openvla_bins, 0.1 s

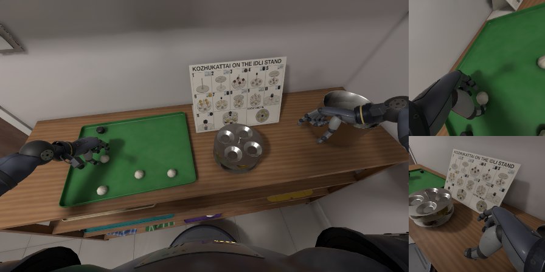R 393 -19 610, -45 68 58, -44 -74 51, 52, tips 15 1 124, 15 92 126, 6 44 74, -9 40 66, -21 39 60. L -425 84 680, 0 57 82, -34 77 -54, 25, tips 15 -19 124, 15 -74 125, 6 -43 74, -10 -40 66, -21 -39 59. Base. Head -3 55. Camera 641, 0 -57 -82

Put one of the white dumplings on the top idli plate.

128 128 128 128 128 128 138 128 128 128 128 128 128 128 128 128 128 128 128 128 128 128 128 130 130 128 128 128 52 128 127 128 128 128 128 128 128 128 128 128 128 128 128 128 128 128 128 128 128
